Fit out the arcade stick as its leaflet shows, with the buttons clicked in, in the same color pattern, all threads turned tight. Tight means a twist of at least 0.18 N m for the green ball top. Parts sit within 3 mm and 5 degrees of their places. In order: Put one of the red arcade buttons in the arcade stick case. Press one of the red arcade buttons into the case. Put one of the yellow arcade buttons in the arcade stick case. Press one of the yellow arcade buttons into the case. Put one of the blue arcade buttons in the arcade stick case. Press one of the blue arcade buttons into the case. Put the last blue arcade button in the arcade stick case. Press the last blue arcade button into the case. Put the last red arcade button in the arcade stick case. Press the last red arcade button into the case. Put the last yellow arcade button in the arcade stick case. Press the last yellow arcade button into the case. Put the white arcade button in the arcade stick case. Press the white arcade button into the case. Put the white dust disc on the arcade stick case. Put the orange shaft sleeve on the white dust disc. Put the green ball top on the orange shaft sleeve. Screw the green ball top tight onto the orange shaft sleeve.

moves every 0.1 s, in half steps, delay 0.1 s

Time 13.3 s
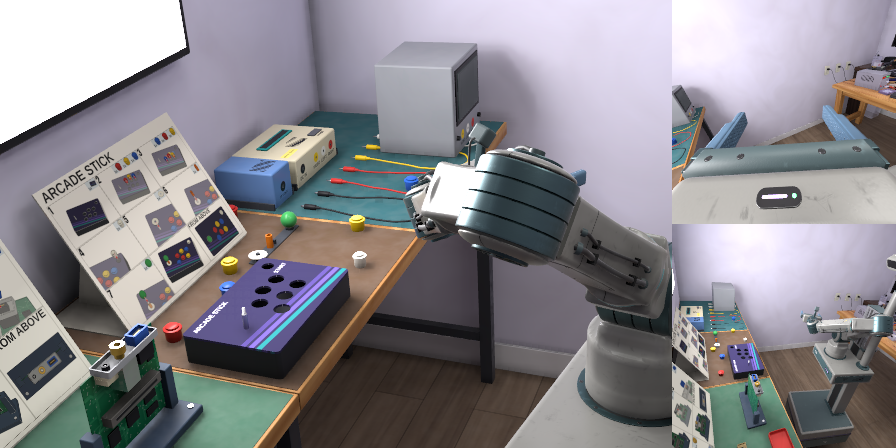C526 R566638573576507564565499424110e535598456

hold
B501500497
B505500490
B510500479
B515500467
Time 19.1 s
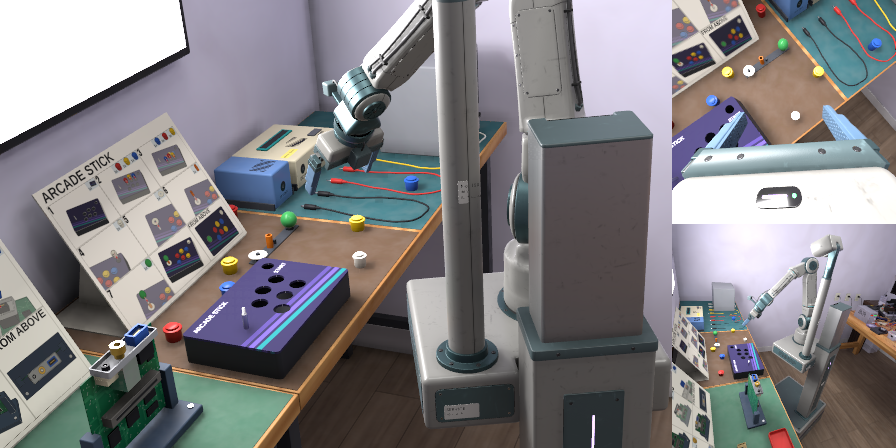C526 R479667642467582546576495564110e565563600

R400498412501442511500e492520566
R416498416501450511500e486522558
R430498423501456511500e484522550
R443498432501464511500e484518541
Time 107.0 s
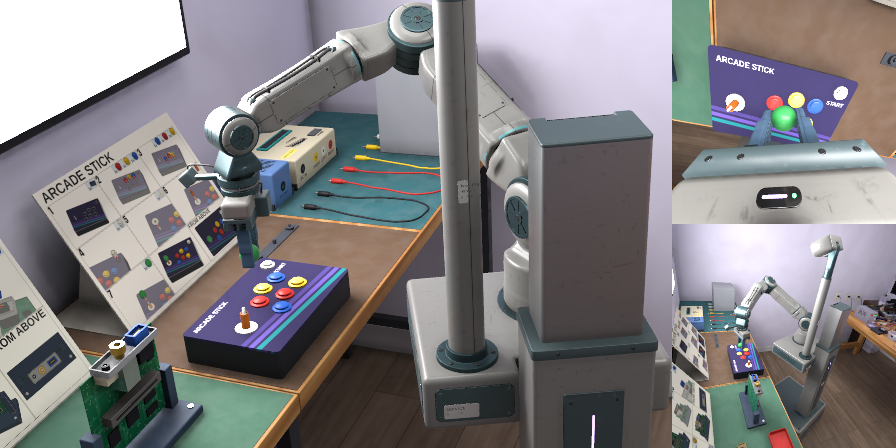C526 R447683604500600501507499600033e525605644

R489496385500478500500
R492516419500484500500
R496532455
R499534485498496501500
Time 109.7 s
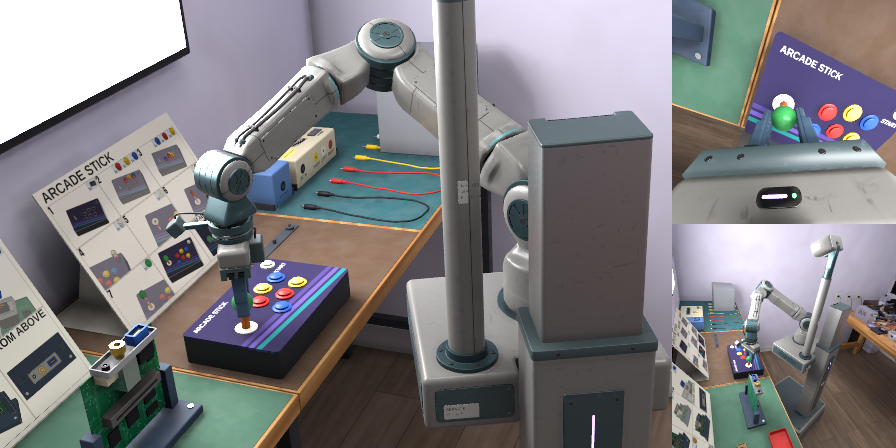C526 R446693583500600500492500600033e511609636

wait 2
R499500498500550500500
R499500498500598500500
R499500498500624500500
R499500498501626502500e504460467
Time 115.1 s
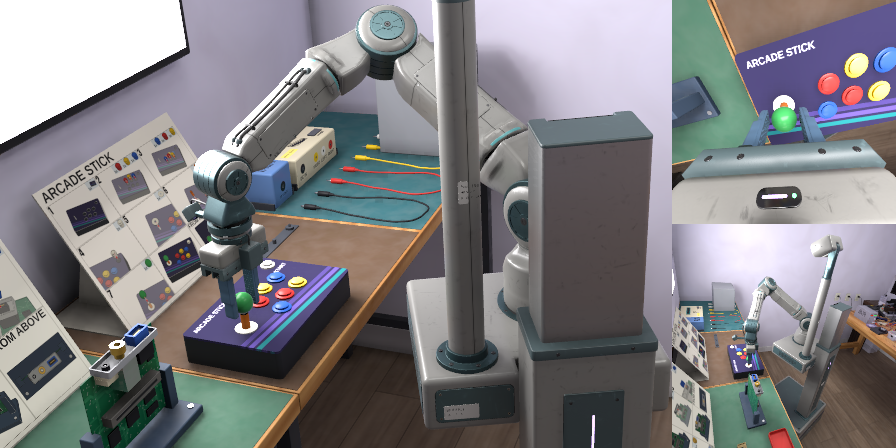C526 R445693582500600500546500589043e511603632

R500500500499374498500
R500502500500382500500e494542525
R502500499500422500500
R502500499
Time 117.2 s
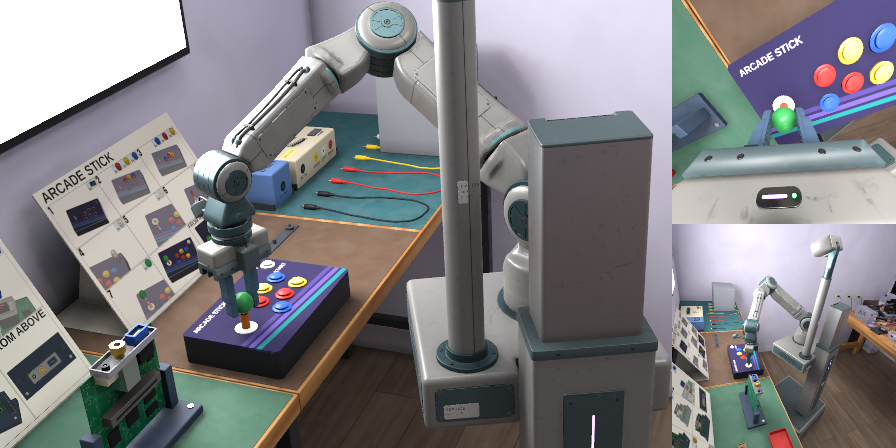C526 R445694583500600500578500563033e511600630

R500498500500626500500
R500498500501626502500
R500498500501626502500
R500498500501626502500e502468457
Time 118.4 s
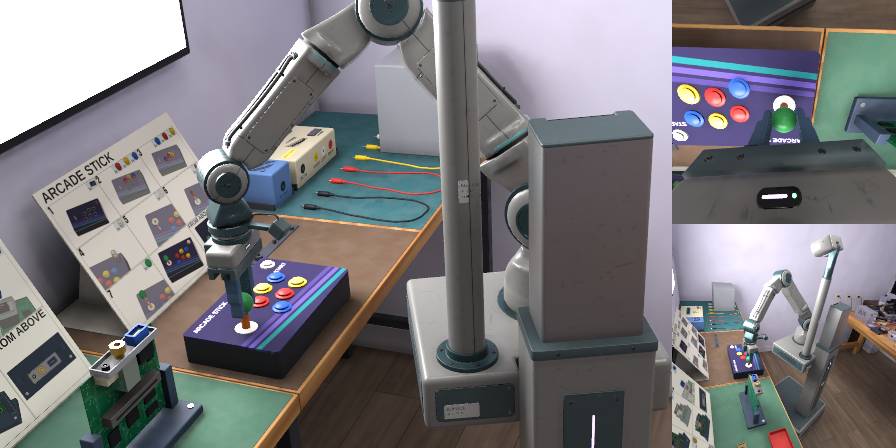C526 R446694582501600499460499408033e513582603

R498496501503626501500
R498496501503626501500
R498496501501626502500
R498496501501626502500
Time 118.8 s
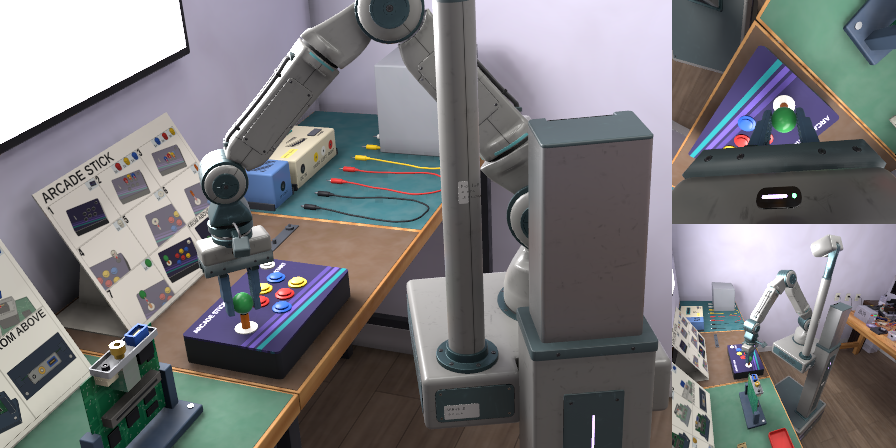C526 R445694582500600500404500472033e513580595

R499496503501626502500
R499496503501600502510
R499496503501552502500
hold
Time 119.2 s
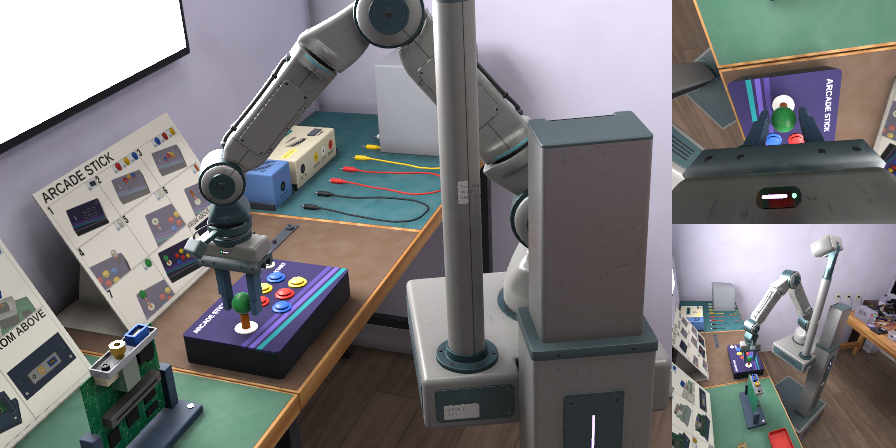C526 R445694582500600500412500548043e513578586

R502500499
R502500499500474500500
R502500499499426498500
R501502502501388497500
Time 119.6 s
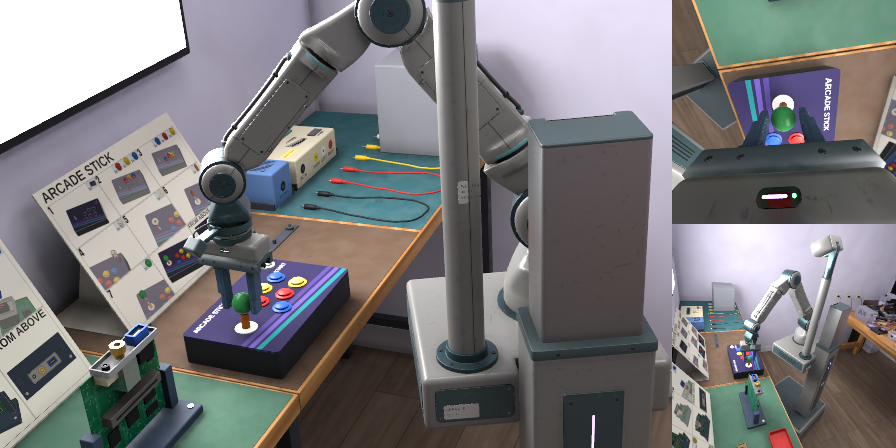C526 R445694582500600500407500538043e513578587

R500502500502374499500
R502500499500374500500e502510546
R502500499499374498500
R501500502499374498500
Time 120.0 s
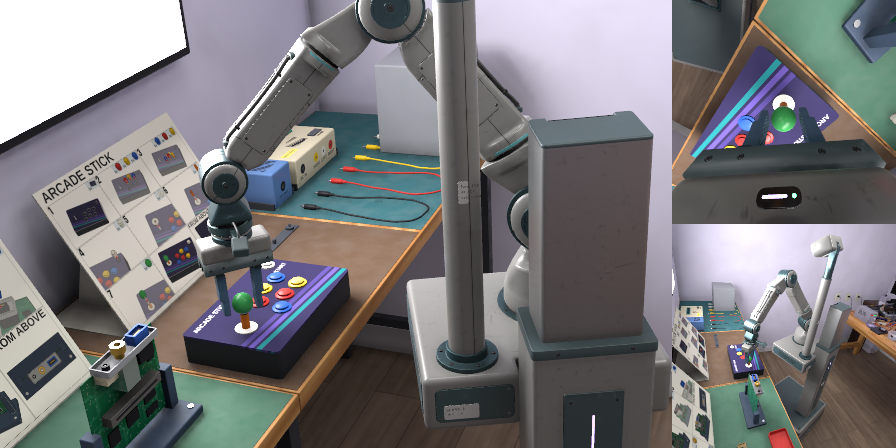C526 R445694582500600500411500454043e513579594

R499500498500374500500
R502500499500374500500
R501500502501374497500
R500502500501374497500
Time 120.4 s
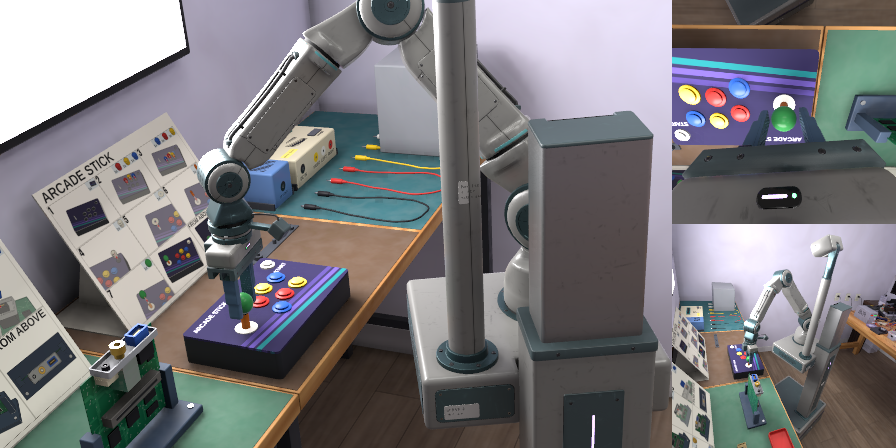C526 R445694582500600500491500400043e513583605

R500502500499374498500e497524550
R502500499500372500500
R501500502500372500500
R501500497500374500500
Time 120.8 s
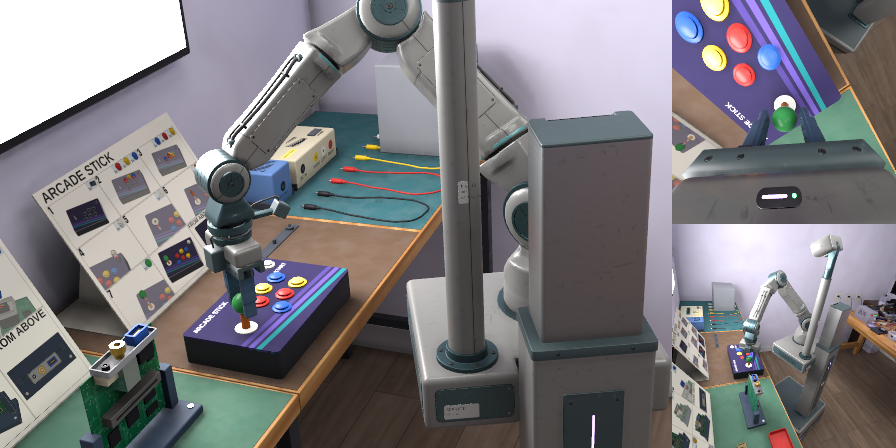C526 R445694582500600500564500423043e513586612

R500502500499374498500e496536551
R500502500499374498500
R500500500500374500500
R500500500500374500500
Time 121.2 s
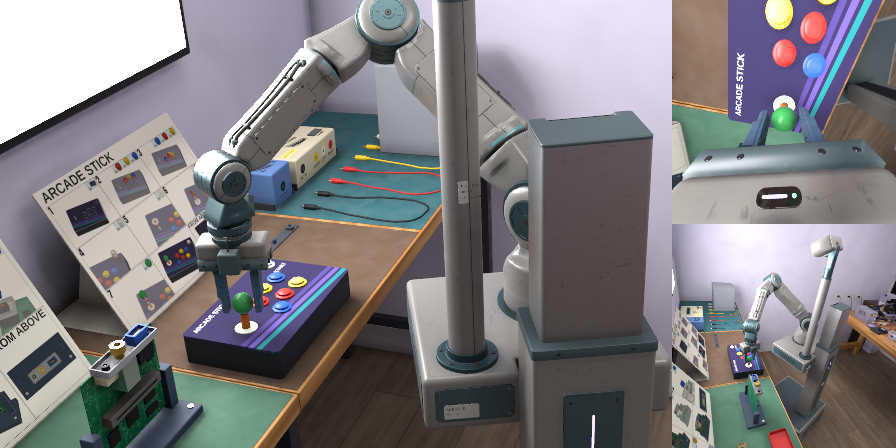C526 R445694582500600500600500501043e512593622

R502500499500374500500e494542543
R500502500499374498500
R500502500500374500500
R500500500500374500500
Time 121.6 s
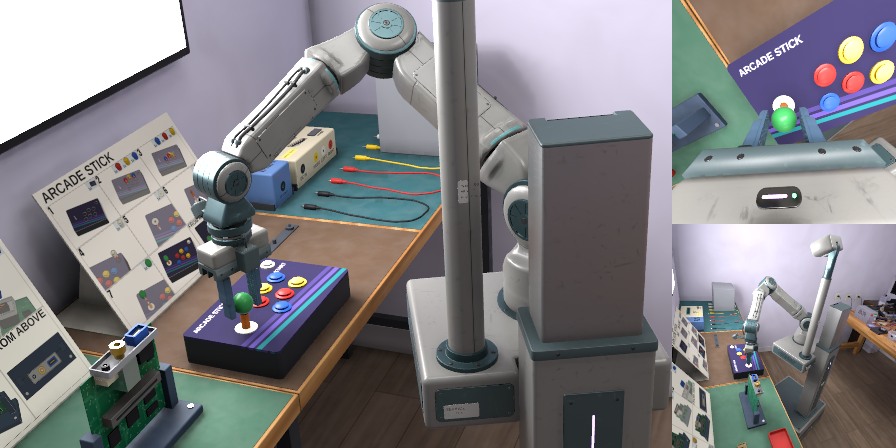C526 R445694582500600500554500584043e511603632

R502500499500372500500e495544531
R502500499499372498500
R502502499499374498500
R500500500500400500500e493534519
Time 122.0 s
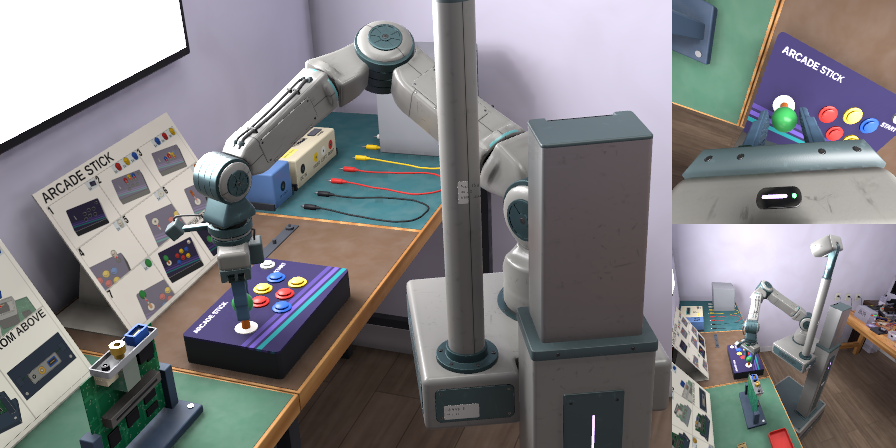C526 R445694582500600500468500595043e510611638

R500500500500448500500
R500500500500484500500
hold
hold
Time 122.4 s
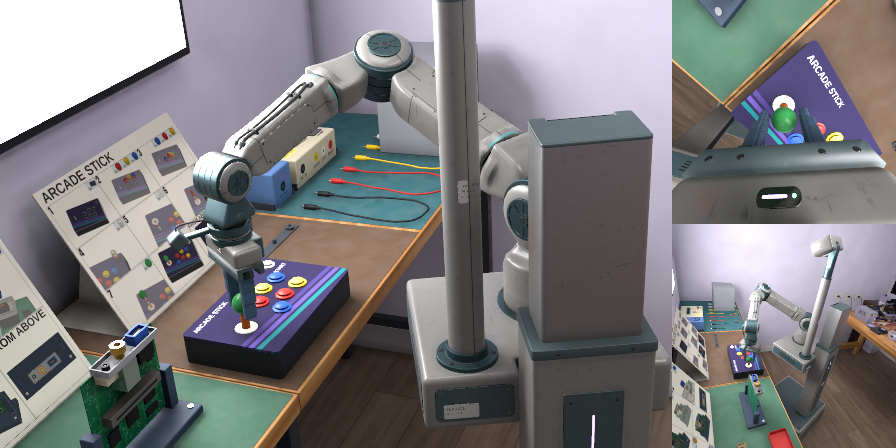C526 R445694582500600500446500584043e510614639

R500500500500502500484
hold
hold
hold
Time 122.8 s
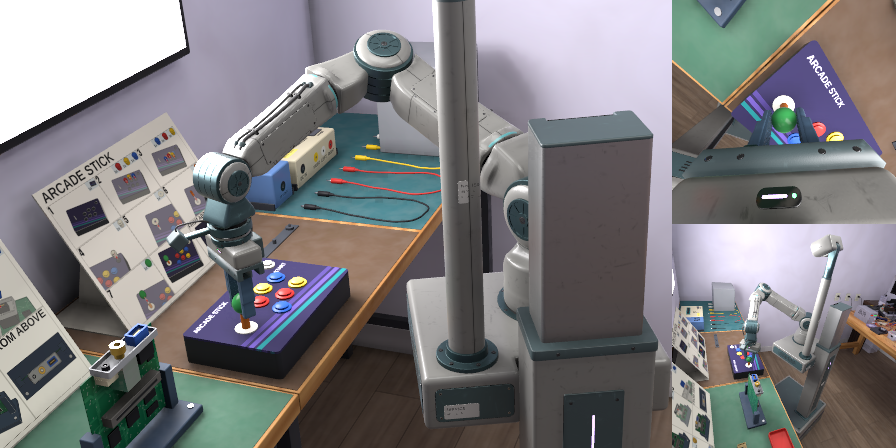C526 R445694583500600500447500585033e509614639

R502498499500508500500
R502498499500548500492
R502498499500594500500e505470482
R502498499501622502500
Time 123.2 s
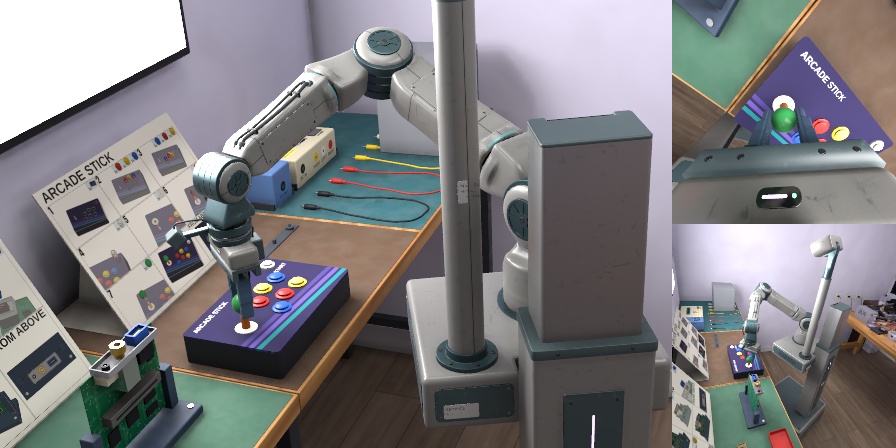C526 R445694582500600500476500597033e510611637

R502498499501628502500
R502498499501626502500e503458470
R502498499500626500500
R500498500500626500500
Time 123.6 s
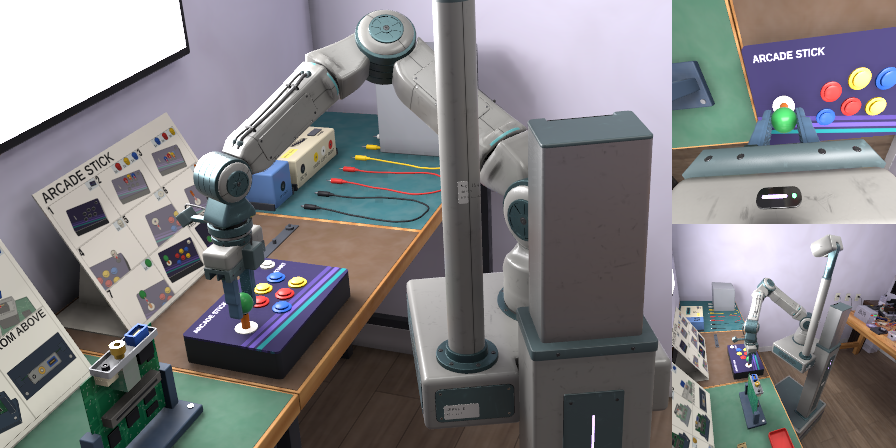C526 R445694583500600500551500586033e511604633

R500498500500628500500
R500498500501628502500e505462460
R500498500501626502500
R500498500501626502500
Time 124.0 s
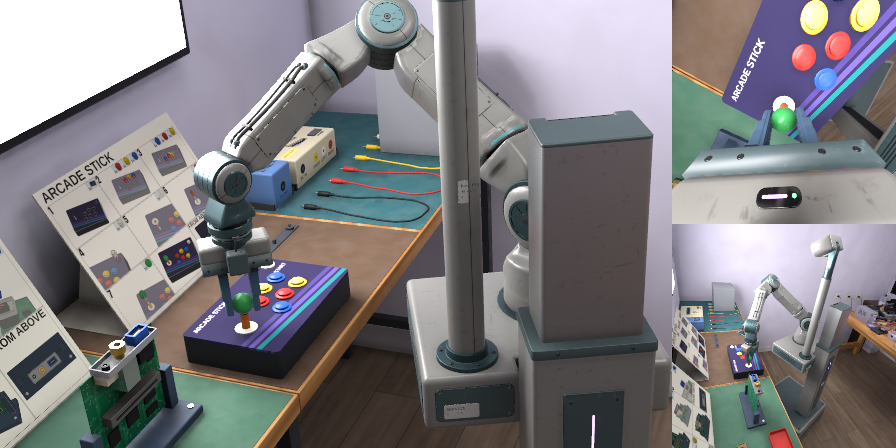C526 R445694582500600500599500514033e512596625

R500498500501626502500
R500496500501628502500
R500496500501626502500
R498496501501626502500
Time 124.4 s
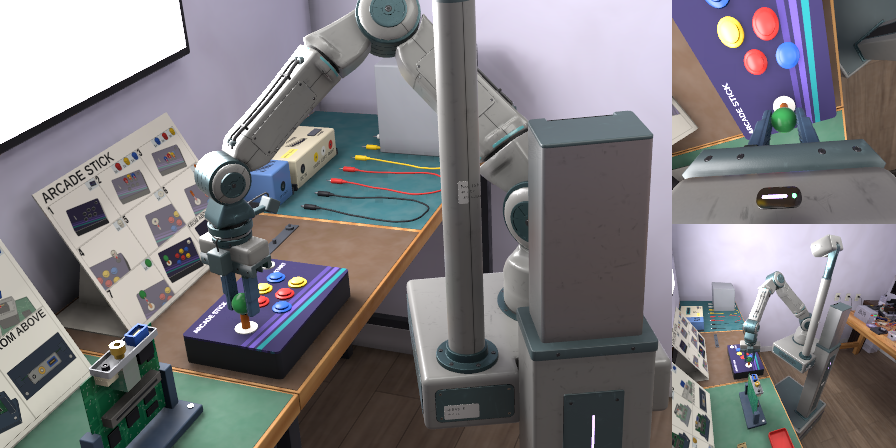C526 R445694582500600499565499424033e512588614

R498496501503626501500e501476455
R498496501503628501500
R498496501503626501500
R498496501503626501500
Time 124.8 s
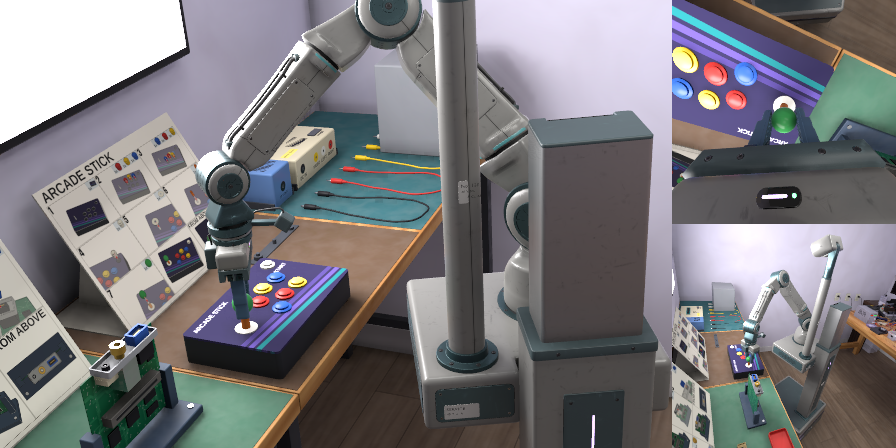C526 R446694582501600499483499402033e512583605

R498496501503626501500
R498496501503628501500
R498496501503626501500
R498494501503626501500
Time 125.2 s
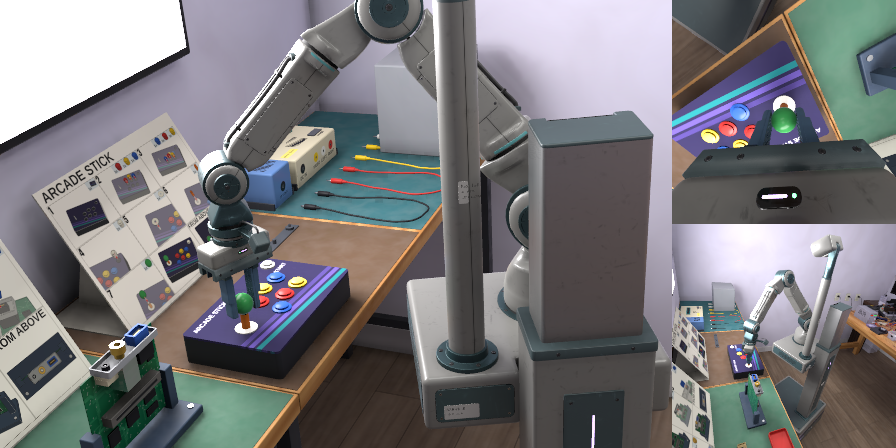C526 R445695582500600499413500452033e513580596

R498494501503626501500
R499494503501628502500
R499494503501618502510
R499494503501576502500e501496484
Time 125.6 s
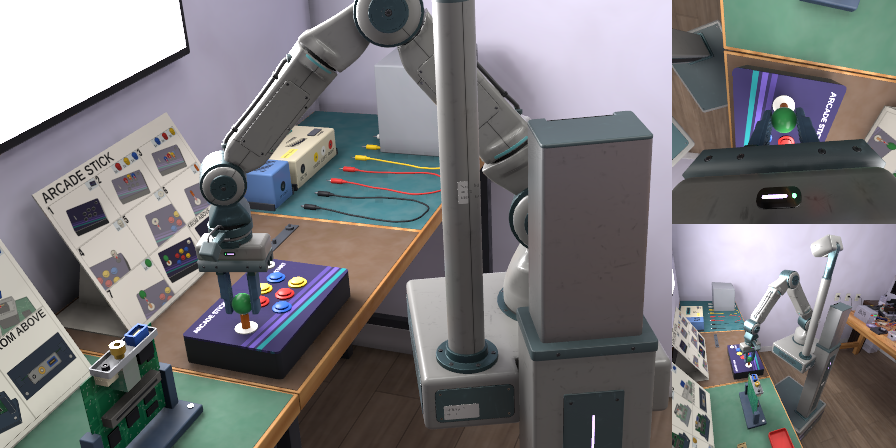C526 R445695582500600500404500527033e512579589

R500496500500532500500
hold
R502502499500492500500
R502500499500450500500
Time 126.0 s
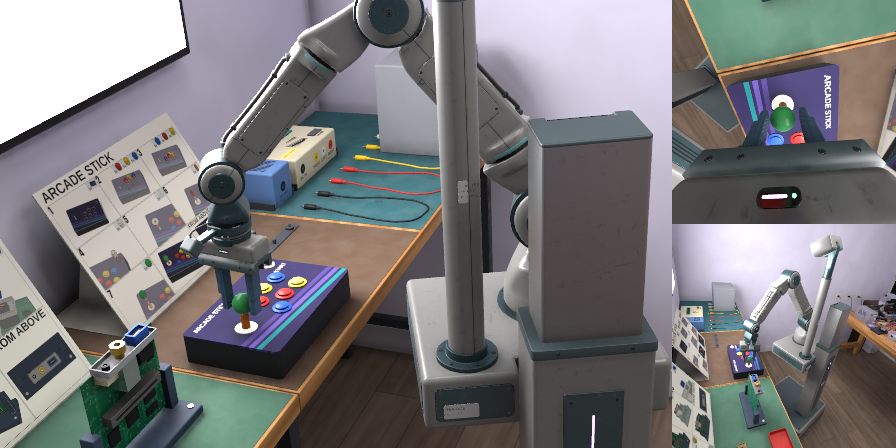C526 R445694582500600500412500547043e512578587

R501500502500404500500
R501500502500378500500
R502502499502374499500
R502500499501374497500
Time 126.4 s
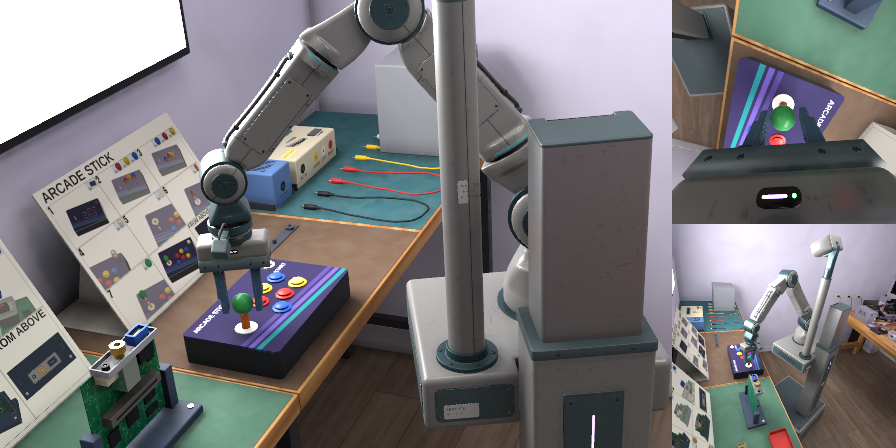C526 R445694582500600500401500485043e513579592

R500500500501374497500
R498500501499374498500
R502502499499372498500e499516549
R500500500499372498500
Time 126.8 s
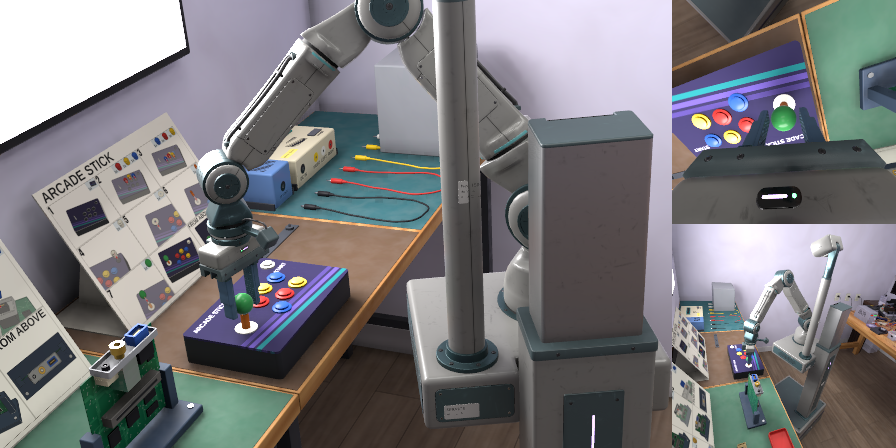C526 R445694582500600500459500409043e513582602

R501500502500374500500
R500500500500374500500
R502502499499374498500
R500500500499374498500
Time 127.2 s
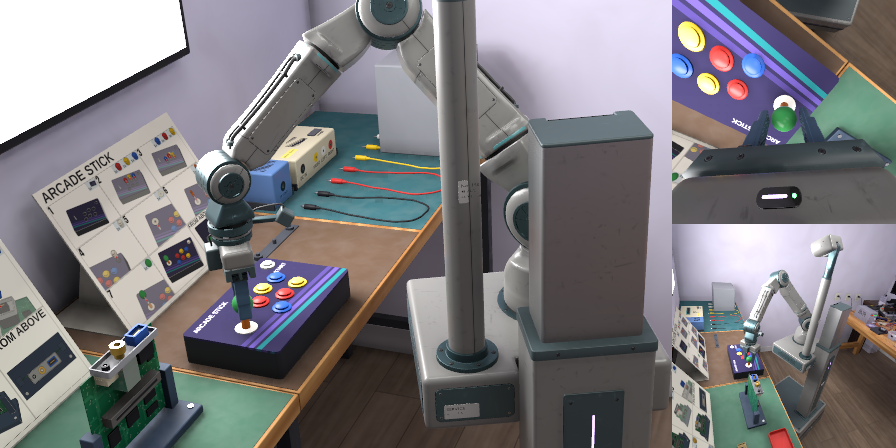C526 R445694582500600500545500411043e512586611

R500500500500374500500e497532550
R502500499500374500500
R502502499500374500500
R500502500500374500500
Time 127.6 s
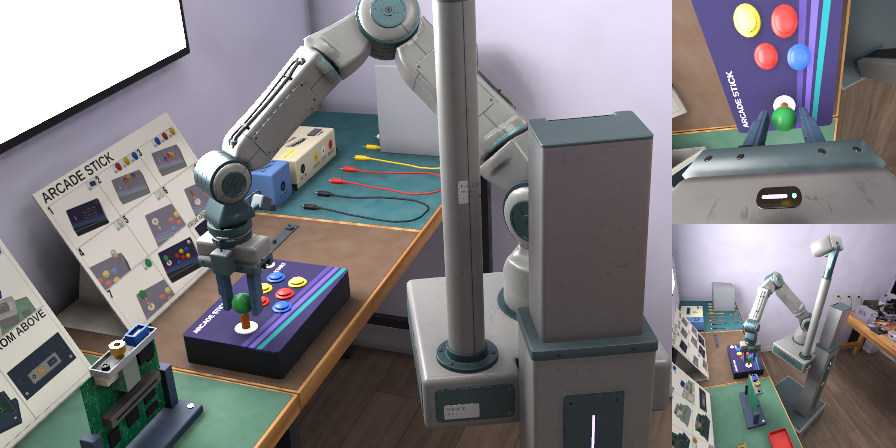C526 R445694582500600500595500468043e512591619

R500500500500374500500
R500500500501374497500e494542543
R502500499501374497500
R500502500500372500500
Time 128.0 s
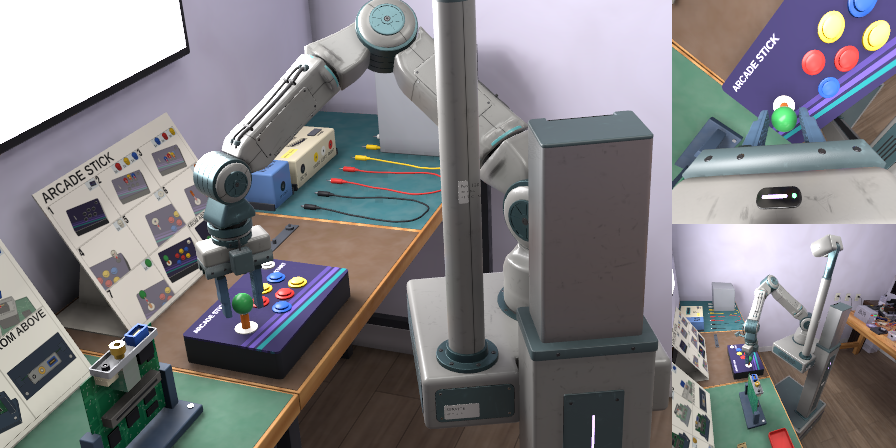C526 R445694582500600500578499562043e511600629

R500500500500372500500
R502500499499374498500e494546534
R501500497499374498500
R500502500499374498500
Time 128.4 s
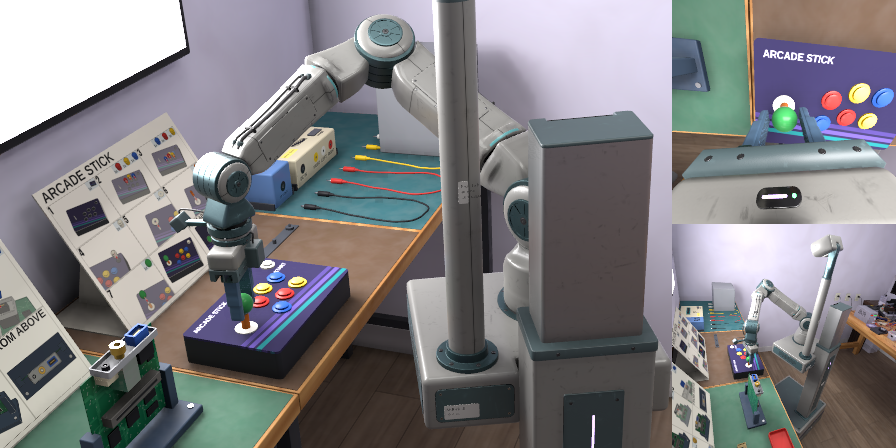C526 R445694582500600500501500600043e510609636

R501502502500382500500e494540525
R500500500500422500500
hold
hold
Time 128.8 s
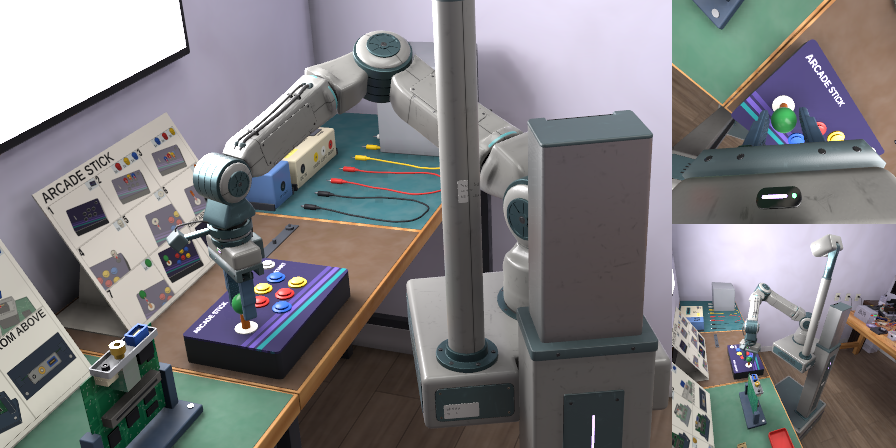C526 R445694583500600500447500585043e509614639

R502500499500500500500
hold
hold
R499500498500500500484
hold
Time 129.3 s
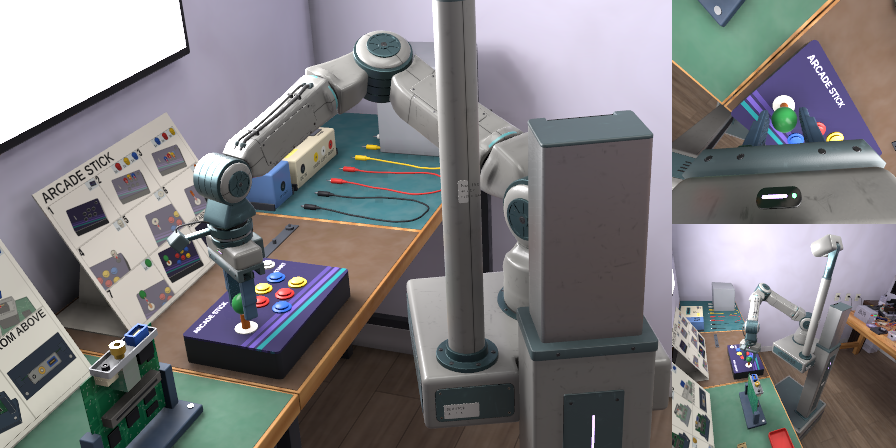C526 R445694582500600500447500585040e509614639

hold
hold
R500500500500528500493
R500500500500574500504
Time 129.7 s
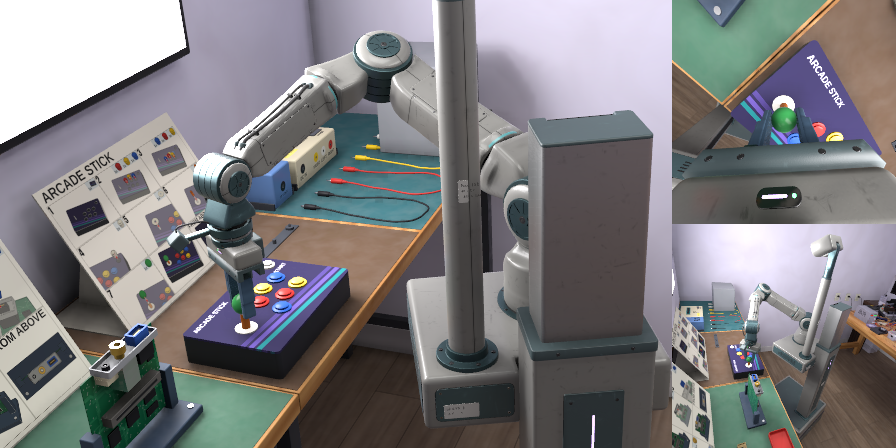C526 R445694583500600501452500588033e509614639

R500500500500610500500e506466480
R500500500501624502500
R500500500501628502500
R500500500501628502500e506460471
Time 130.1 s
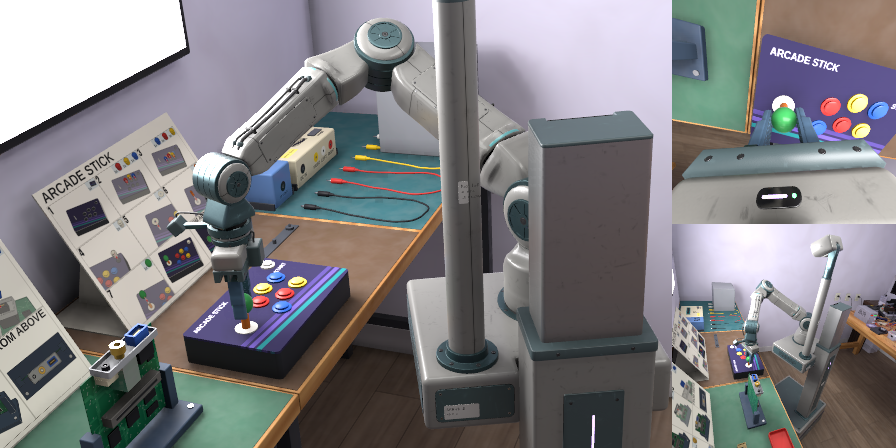C526 R445694582500600500520500598033e510608635

R500500500501626502500
R500500500501626502500
R500500500501626502500
R500498500501626502500e504462463
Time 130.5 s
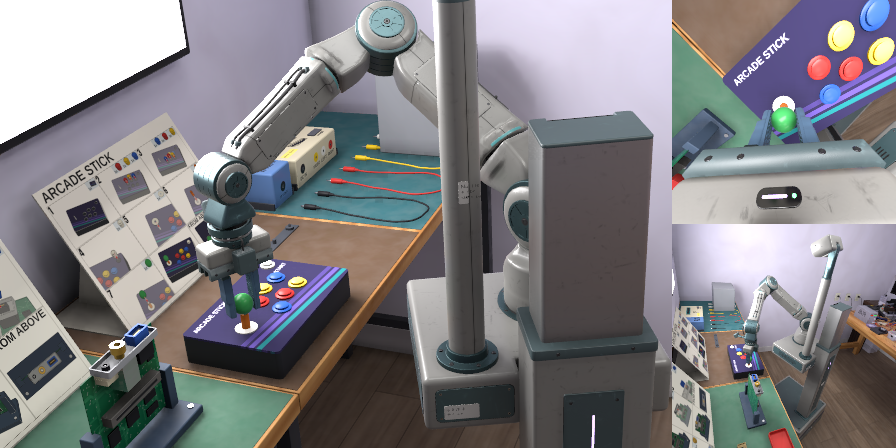C526 R445694582500600500593500536033e511597626

R500498500501626502500
R500498500501628502500
R500498500501628502500
R500498500501626502500
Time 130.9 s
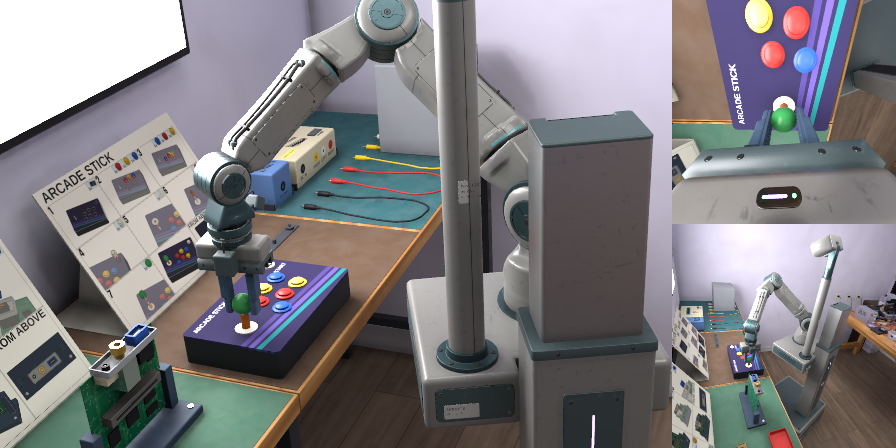C526 R445694582501600500587499450033e512590618

R500498500501626502500
R498498501501626502500
R498498501502626504500
R498498501502626504500e503478456
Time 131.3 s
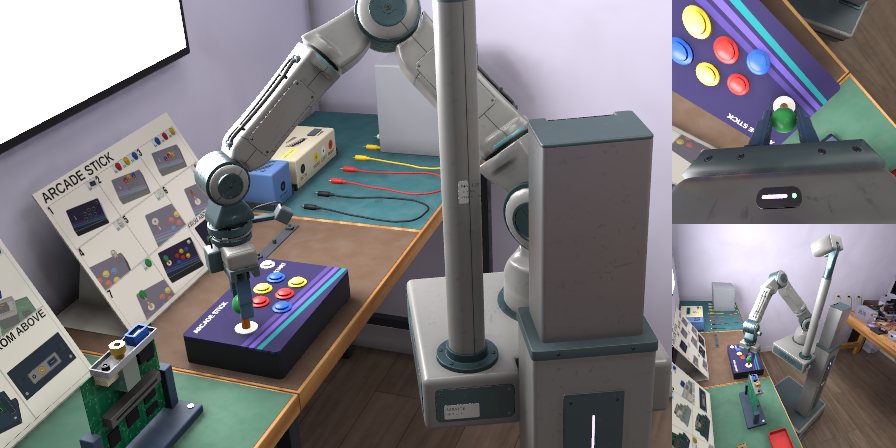C526 R445695582501600499516499401033e512585608

R498496501503626501500
R498496501503626501500
R498496501503626501500
R498496501503626501500
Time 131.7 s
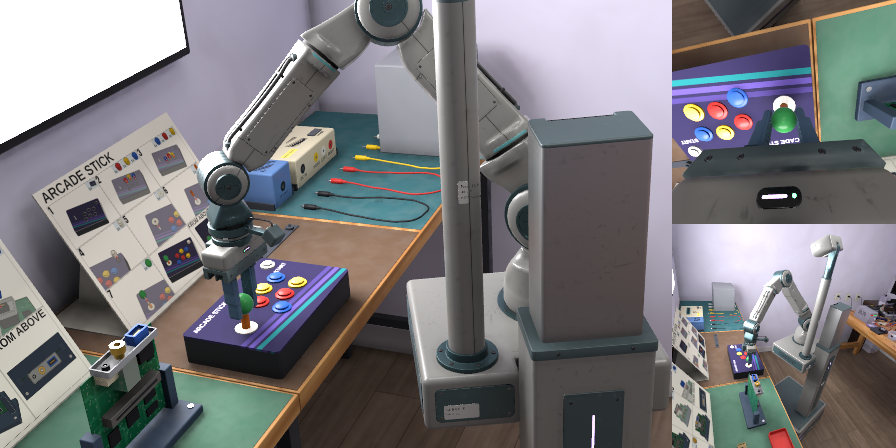C526 R445695582500600499442499418033e512582602

R498496501503626501500
R498496501503626501500
R498496501500628500500
R498496501500628500500
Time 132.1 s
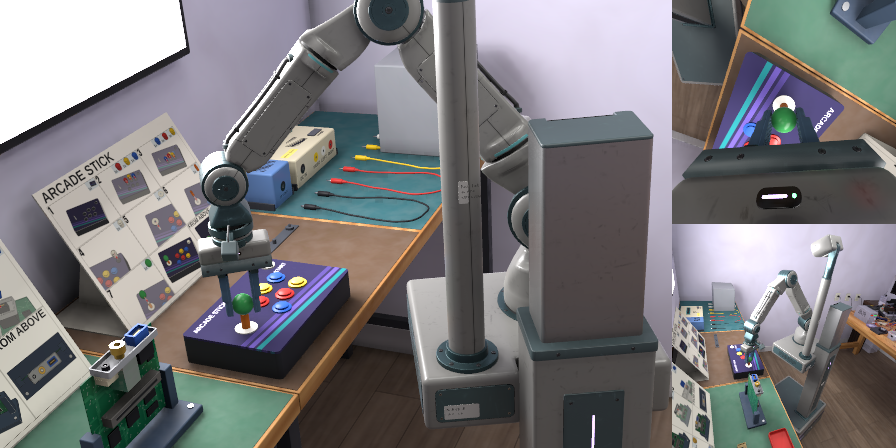C526 R445695582500600500400500493033e512580593

R498496501501600502510
R498496501501552502500
hold
hold
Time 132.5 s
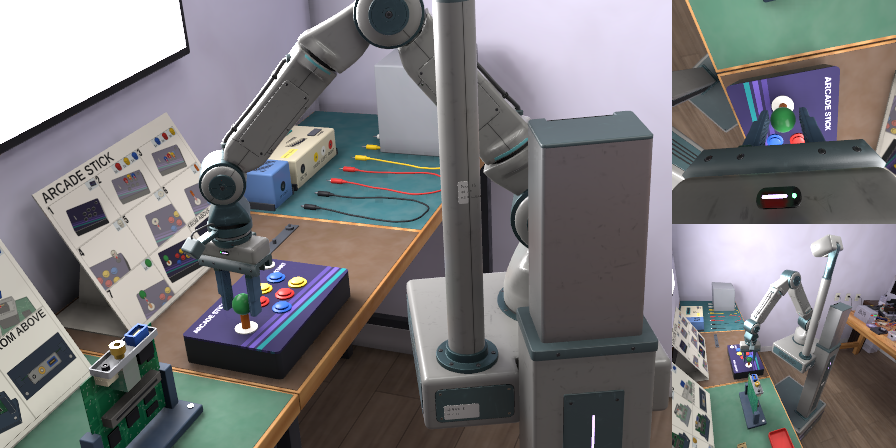C526 R445694582499600500412500548043e512578587

R503500501501474497500
R503500501501428497500e500504529
R501500502500390500500
R501502502500376500500
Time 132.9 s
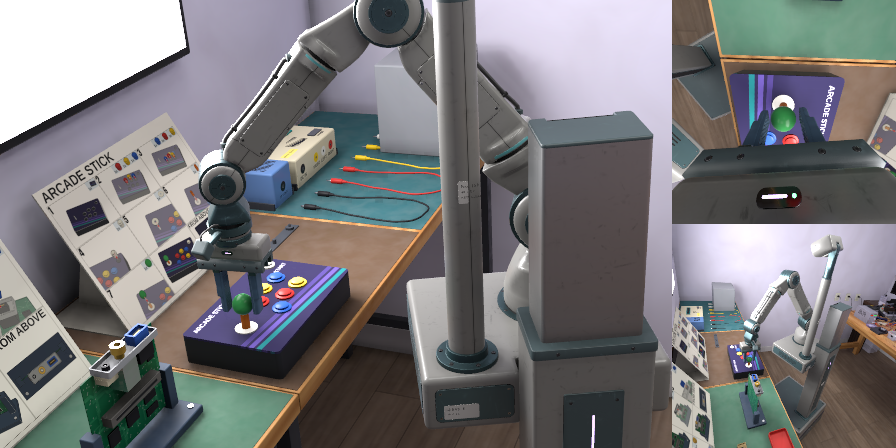C526 R445694582500600500402500518043e512579589

R502502499499376498500
R501500497501376497500
R500500500500376500500
R500500500500376500500
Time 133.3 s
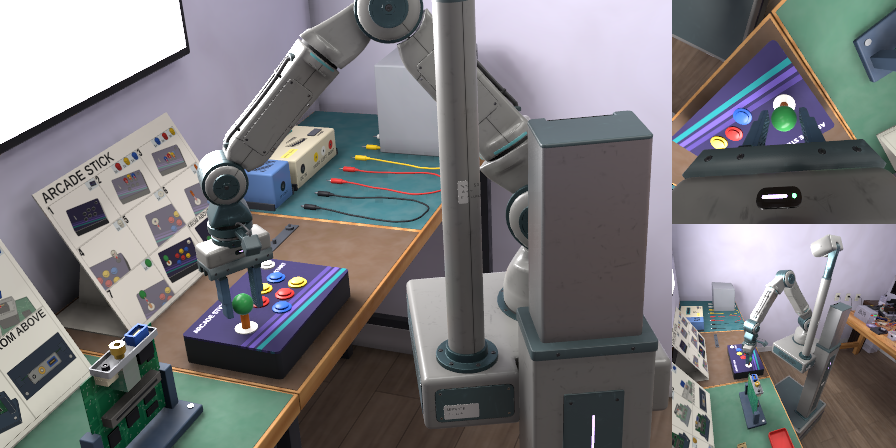C526 R445694582500600500423500436043e513580597

R500502500499376498500e499518549
R500500500501376497500
R500500500499376498500
R502500499500376500500
